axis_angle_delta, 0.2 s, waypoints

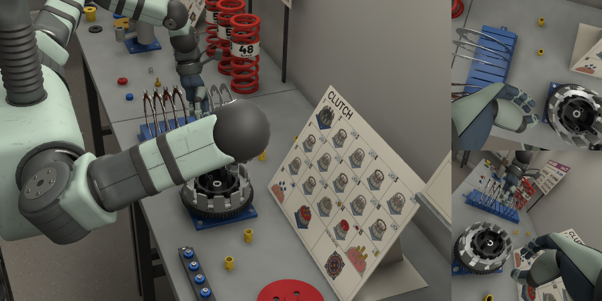R 453 51 193, -2 19 -98, 63 77 13, 30, tips 13 18 104, 20 60 105, 5 61 105, -8 34 56. L 447 310 152, -24 -79 -56, -37 -46 81, 12, tips 13 -26 104, 20 -52 105, 5 -51 105, -9 -34 55. Base. Camera 52 -1069 1054, 26 78 -57, 95 -32 -1

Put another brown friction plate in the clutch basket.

right thumb: 0.0 0.0 0.0; index: 0.0 0.0 0.0; middle: 0.0 0.0 0.0; ring: 0.0 0.1 0.0
left position: -0.1 1.6 0.8; rotation: 0.50 -0.53 -0.68 8.8; gripper: 1.2; thumb: 0.0 0.0 0.0; index: 0.0 0.0 0.0; middle: 0.0 0.0 0.0; ring: 0.0 0.0 -0.1
base: 0.0 0.0 0.0
